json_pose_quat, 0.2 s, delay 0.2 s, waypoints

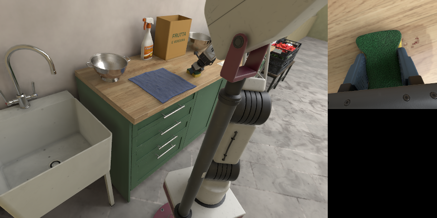R 795 -230 1017, 54 12 -83, 29 -96 6, 48. Camera -385 516 1639, 73 -33 -60, -33 -94 12
{"arm": {"position": [0.795, -0.230, 1.017], "rotation": [0.016, -0.945, -0.149, -0.289], "gripper": 0.048}}

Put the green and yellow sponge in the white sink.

{"arm": {"position": [0.800, -0.272, 1.014], "rotation": [0.008, -0.933, -0.150, -0.326], "gripper": 0.047}}
